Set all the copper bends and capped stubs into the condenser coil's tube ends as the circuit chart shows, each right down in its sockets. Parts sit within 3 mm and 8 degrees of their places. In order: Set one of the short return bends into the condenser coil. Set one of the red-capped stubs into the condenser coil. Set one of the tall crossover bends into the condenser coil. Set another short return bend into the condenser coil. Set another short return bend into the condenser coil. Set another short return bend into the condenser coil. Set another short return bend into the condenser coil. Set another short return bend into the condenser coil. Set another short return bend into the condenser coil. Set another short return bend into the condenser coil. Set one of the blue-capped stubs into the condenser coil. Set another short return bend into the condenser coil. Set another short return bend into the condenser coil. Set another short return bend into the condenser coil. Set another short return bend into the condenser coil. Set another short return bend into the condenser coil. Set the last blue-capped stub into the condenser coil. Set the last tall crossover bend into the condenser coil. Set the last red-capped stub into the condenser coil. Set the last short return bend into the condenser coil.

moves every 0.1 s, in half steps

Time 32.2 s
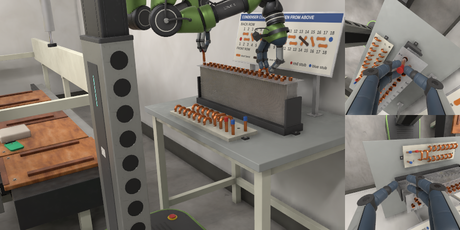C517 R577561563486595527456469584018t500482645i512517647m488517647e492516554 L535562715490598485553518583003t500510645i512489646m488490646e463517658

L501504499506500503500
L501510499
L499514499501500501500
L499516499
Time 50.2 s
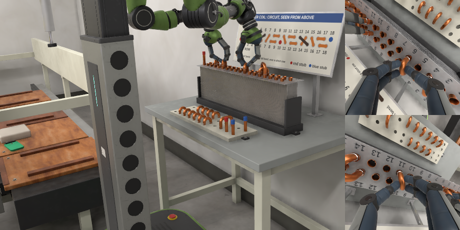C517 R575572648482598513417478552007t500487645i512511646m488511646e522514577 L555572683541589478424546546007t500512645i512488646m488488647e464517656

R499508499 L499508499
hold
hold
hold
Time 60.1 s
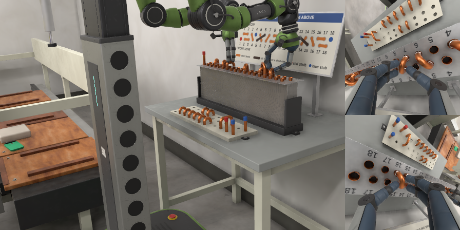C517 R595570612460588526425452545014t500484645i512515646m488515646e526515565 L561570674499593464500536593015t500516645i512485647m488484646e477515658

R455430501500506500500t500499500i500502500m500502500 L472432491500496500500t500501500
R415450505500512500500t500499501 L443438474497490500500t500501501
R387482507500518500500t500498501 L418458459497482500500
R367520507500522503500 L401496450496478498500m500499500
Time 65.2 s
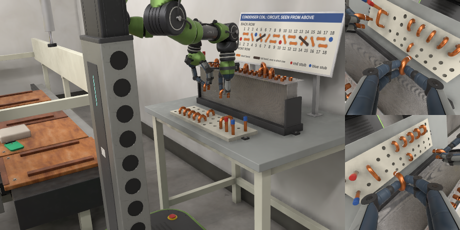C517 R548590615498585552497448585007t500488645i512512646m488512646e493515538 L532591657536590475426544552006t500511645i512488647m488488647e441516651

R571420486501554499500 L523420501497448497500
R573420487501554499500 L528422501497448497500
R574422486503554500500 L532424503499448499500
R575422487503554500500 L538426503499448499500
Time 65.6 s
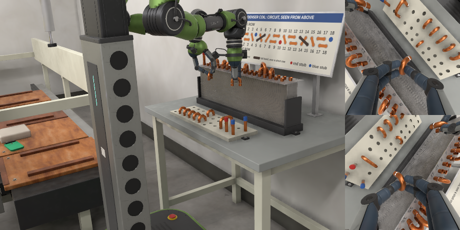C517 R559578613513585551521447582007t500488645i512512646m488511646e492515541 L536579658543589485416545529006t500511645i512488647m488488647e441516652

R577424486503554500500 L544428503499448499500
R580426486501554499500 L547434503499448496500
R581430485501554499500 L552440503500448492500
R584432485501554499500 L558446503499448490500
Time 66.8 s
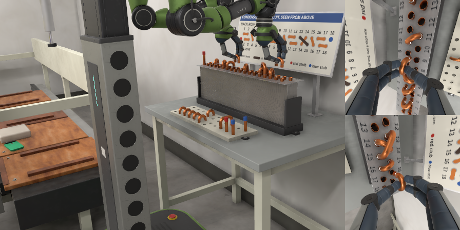C517 R599563605548583528572444542006t500488645i512512646m488511646e508518556 L567565661545587522422549461006t500511645i512488647m488488647e468517653

R514558495i500493497m500493497 L534536504
R503536497 L513526502499496501500
hold
hold
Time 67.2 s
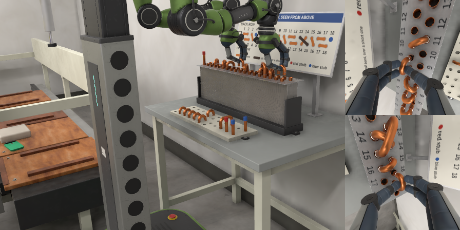C517 R600569605549583526573444540006t500488645i512512646m488511646e509518556 L570569661542588523423548458006t500511646i512488647m488488647e474516654

hold
L500500500
R500500500
R499500501501500499500 L499500499500498500500
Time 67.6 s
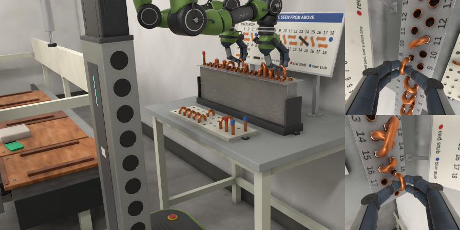C517 R600569605549583526573444540006t500488645i512512646m488511646e509518556 L570569661543588522423548458006t500511646i512488647m488488647e474516654

R496502501503494492500 L496502498504492499500
R496504501502488485500 L493504496506486497500
R494506500502488485500
R494506500 L496504496504492499500
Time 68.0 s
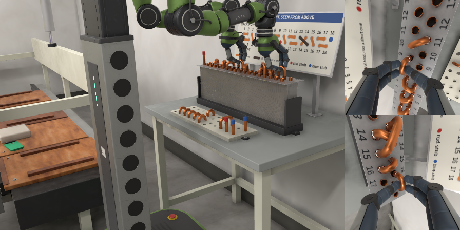C517 R600570605553580530567440543006t500488645i512512646m488511646e507518555 L570570661542587527426550455006t500511646i512488647m488488647e473516653

R497506500 L499506499
R499508501 L500508500
R499510501 L499510501
R499512501 L499512501
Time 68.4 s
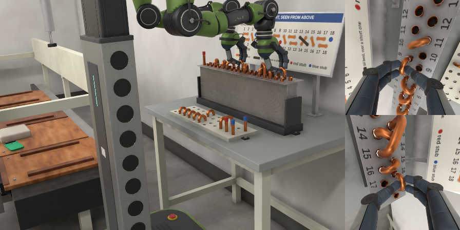C517 R600571605553579530566439543006t500488645i512512646m488511646e506518555 L570571661542587528426550455006t500511645i512488647m488488647e473516653

R497512500 L497514500
R497512500 L497514500
hold
hold
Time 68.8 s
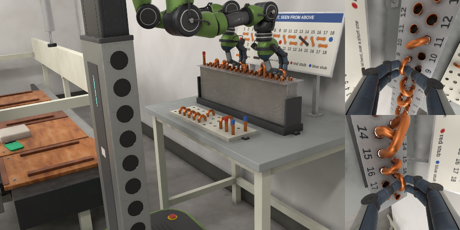C517 R600573605554579530566439543006t500489645i512512646m488512646e506518555 L570573661542586528426550455006t500511645i512488647m488488647e473516653

hold
R496502498t500506498i500494498m500494498 L497502497t500493497i500507497m500507497
R496500498t500502499i500498499m500498499 L497500497t500498499i500502499m500502499
R494500497t500499500i500501500m500501500 L494500497t500501500i500499500m500499500
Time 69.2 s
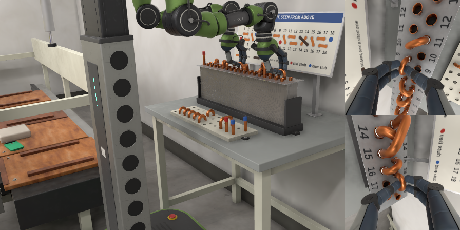C517 R600573605554579530566439543008t500488645i512513646m488513646e506518554 L570573661542586528426550455008t500512645i512487647m488487647e473516653

Rt500498500i500502500m500502500 L494498497t500503500i500498500m500498500
R494492497t500496500i500503500m500503500 L493482496t500504500i500497500m500497500
R493482496 L489462497t500504500i500496500m500496500
R490468495t500497500 L473438509499508496500t500504500i500497500m500498500
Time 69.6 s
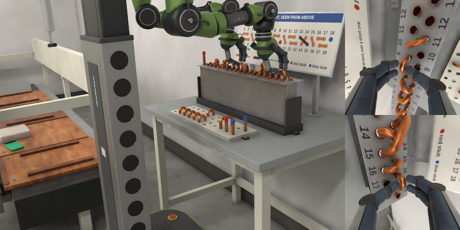C517 R599572605553579530566439543014t500484645i512516646m488515646e505518554 L569570660542586528426550455015t500516645i512483647m488483647e472516653

R487456495t500498500m500501500 L455424522499516490500i500499500
R483442494499498501500t500498500m500501500 L439426537501528486500
R475434491498496504500 L432436544503538486500
R457442483494490508500 L428452548506546486500
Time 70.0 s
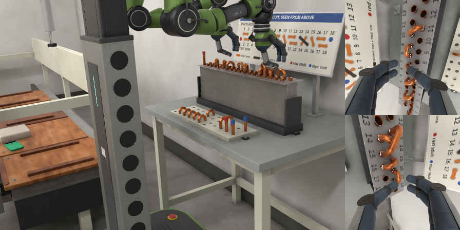C517 R596563604552580530566440544017t500482645i512516646m488516647e504517553 L561559666551583521424555466018t500518645i512483647m488483647e463517654

R441462475492486512500 L426462550509550489500
R429490468491484514500 L426468550510550493500
R425514466490482515500 L425472548513550499500
R428534466490482515500 L423476550514550501500
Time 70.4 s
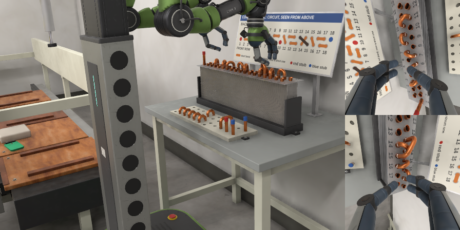C517 R587561600545584531567446551017t500482645i512516646m488517647e499517551 L551554673558581511420559487018t500518645i512483647m488483647e450517652

R432546471488482514500 L425480551515550505500
R439554472488482514500 L423482552515550508500
R441558475487482515500 L425484551515550510500
R446564477487482518500 L425486551515550513500
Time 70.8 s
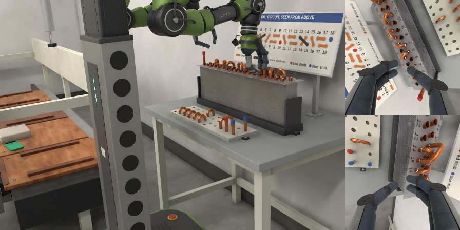C517 R576570595534590529565456562017t500482645i512516646m488517647e494516548 L539551682557582500419556517018t500518645i512483647m488483647e444517648

R448568477485482516500 L426488550514550515500
R453574478487482515500 L427490551512548519500
R454578480485482514500 L429492550511548520500
R458580482485482514500 L429494550508546523500
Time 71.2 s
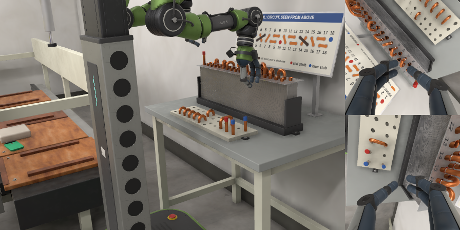C517 R569582592523594525562466571017t500482645i512516646m488517647e493516547 L527550690548587491422547541018t500518645i512483647m488483647e442516645

R462582483485482514500 L430496548503546524500
R468584486485482514500 L432498550499546525500
R474586489484482512500 L432502550496548525500
R479584492485484511500 L432506550496548523500
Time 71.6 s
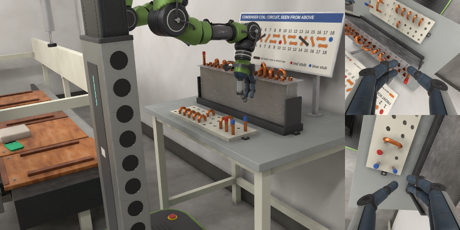C517 R564595590514597519556476579017t500482645i512516646m488517647e495516547 L517550697533592481429538560018t500518645i512483647m488483647e446517645

R483582494487486509500 L429510550498550521500
R486578494490490507500 L429514550501550516500
R490570495 L426520550502550511500
R494560497 L428534548504546507500
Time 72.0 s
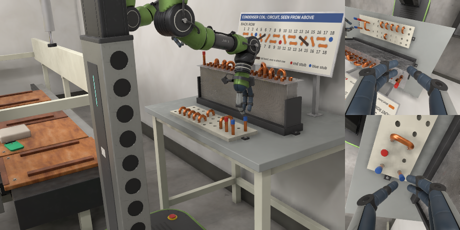C517 R562607590510598515553482583017t500482645i512516646m488517647e499517550 L506552705520594473445533577018t500518645i512483647m488483647e449517645

R499550499 L432544544504538504500
R500538500 L448548532
R499530501 L467546520504512502500
L483532508
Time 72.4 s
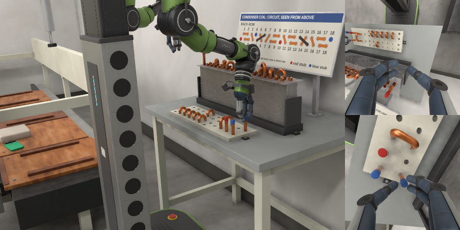C517 R562613590510598514553483583017t500482645i512516646m488517647e502517552 L499559711515595472455532583018t500518645i512483647m488483647e449517643

hold
R500502500
L499500499500500500500
hold
hold
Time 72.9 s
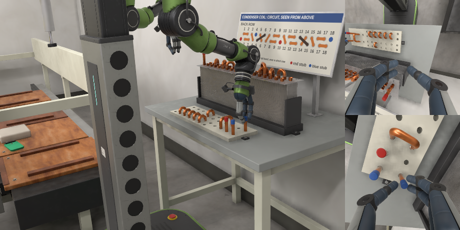C517 R562614590510598514553483583017t500482645i512516646m488517647e503517552 L498561711514595473456531584018t500518645i512483647m488483647e448517642

R499500499501500501500t500503500i500496500m500496500
Rt500504500m500495500
Rt500504500i500496500m500495500
R500498500t500504500i500495500m500495500
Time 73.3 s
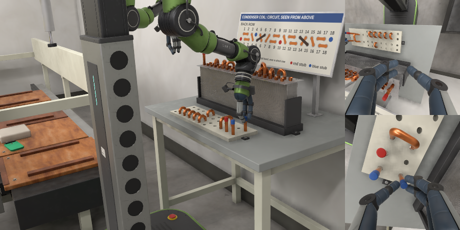C517 R562614590509598515553482583010t500486645i512513646m488512647e503517552 L498561711514595473456531584018t500518645i512483647m488483647e448517642

Rt500504500m500495500
Rt500499500i500495500m500495500
Rt500502499i500498499m500498499
R499496499t500506497i500496498m500497498
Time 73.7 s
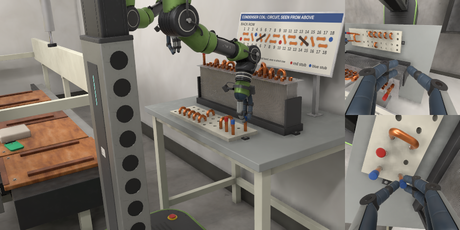C517 R562614590509598515553482583007t500486646i512510647m488509647e503517552 L498561711514595473456531584018t500518645i512483647m488483647e448517642

R499482499t500511495i500495497m500495497
R499462499t500510496
R498432504500496500500i500494498m500494498
R495404513500494500500
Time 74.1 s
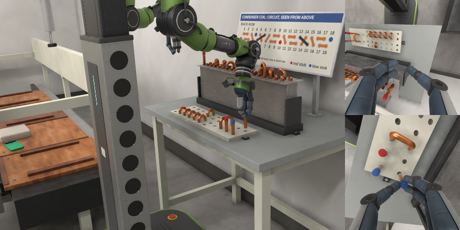C517 R562608590509598515552482584004t500489644i512510646m488509646e501517551 L498561711514595473456531584018t500518645i512483647m488483647e448517642

R495382527503486497500i500493497m500494497
R493372542504478493500
R492370559512470486500
R489374570518466481500
